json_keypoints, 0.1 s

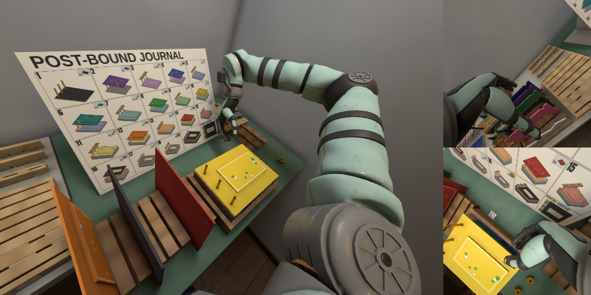R 431 -386 105, -86 27 -43, 47 11 -87, 25, tips 13 21 105, 18 58 105, 4 58 105. L 430 270 233, 0 0 -100, -100 0 0, 81, tips 13 10 103, 18 -89 104, 3 -90 105. Base. Head -44 32. Camera 223 -63 412, 41 -59 -69, -66 -72 22
{"right": {"points": [534.0, -418.1, 157.6, 420.3, -388.3, 124.9, 441.4, -383.6, 86.0], "thumb": [12.9, 20.8, 104.6], "index": [17.7, 57.9, 105.4], "middle": [3.7, 58.0, 105.0]}, "left": {"points": [430.6, 270.3, 353.4, 380.1, 269.9, 233.5, 480.7, 270.0, 233.4], "thumb": [12.7, 10.3, 103.3], "index": [17.8, -89.0, 104.3], "middle": [3.4, -89.5, 105.2]}, "base": [0.0, 0.0, 0.000], "head": [-0.772, 0.550]}

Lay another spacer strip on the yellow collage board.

{"right": {"points": [537.2, -440.2, 175.7, 428.9, -412.2, 126.4, 456.8, -408.4, 89.2], "thumb": [13.0, 19.5, 104.5], "index": [17.7, 58.8, 105.4], "middle": [3.7, 58.9, 105.0]}, "left": {"points": [430.4, 270.1, 353.5, 380.0, 269.8, 233.5, 480.6, 269.8, 233.5]}, "base": [0.1, 0.1, 0.000]}
